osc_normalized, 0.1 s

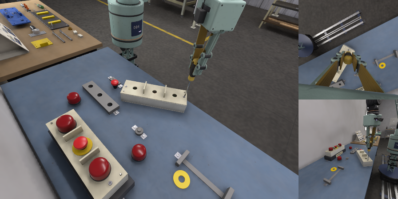R 895 -387 237, 0 0 -100, 82 -57 0, 30. Base. Camera 1085 -895 569, -43 53 -74, 72 69 8

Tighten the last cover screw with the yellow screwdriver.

[-0.005, 0.001, -0.001, 0.001, 0.006, 0.247, 0.77, 0.000, 0.000, 0.000]
